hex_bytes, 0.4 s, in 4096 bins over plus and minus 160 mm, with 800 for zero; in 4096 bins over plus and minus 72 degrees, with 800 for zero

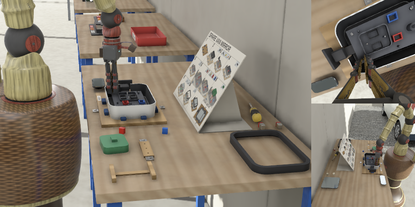R -162 599 1872, 0 100 0, -18 0 -98, 8. Base. Camera 658, 0 33 94, 100 -1 0

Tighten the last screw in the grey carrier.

80C7CF80E7FA7FEBB2F57800800800
